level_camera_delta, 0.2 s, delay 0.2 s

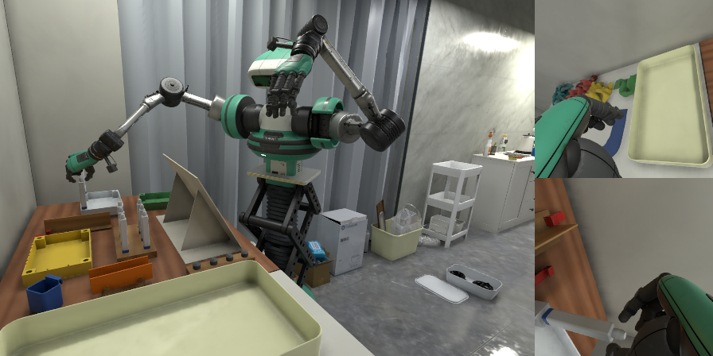R -696 309 1067, -38 74 56, -80 4 -60, 15, tips 15 26 124, 15 68 125, 7 44 74, -10 40 66, -21 39 60. L 39 18 706, -1 100 0, 49 1 87, 96, tips 15 12 123, 21 -106 124, 4 -106 125, -13 -107 122, -28 -104 102. Base. Camera 479, 1 25 97, 100 -4 0

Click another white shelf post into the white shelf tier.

R500500500500500500491t500506500i500493500m500500500r500501500l500500500 L500500500 B500500500
